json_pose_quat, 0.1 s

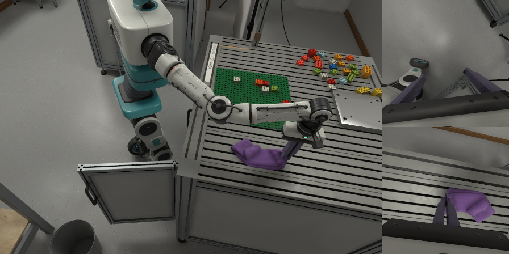R 383 -692 1001, -4 2 -100, -84 54 5, 6. L 235 331 623, 0 1 -100, 92 40 0, 128. Base. Camera -195 -1000 1790, 29 56 -77, 91 -40 5
{"right": {"position": [0.383, -0.692, 1.001], "rotation": [0.014, 0.479, -0.878, -0.018], "gripper": 0.006}, "left": {"position": [0.235, 0.331, 0.623], "rotation": [0.003, -0.549, -0.836, -0.002], "gripper": 0.128}, "base": [0.000, 0.000, 0.000]}

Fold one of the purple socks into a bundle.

{"right": {"position": [0.380, -0.690, 1.011], "rotation": [0.014, 0.479, -0.878, -0.021], "gripper": 0.005}}
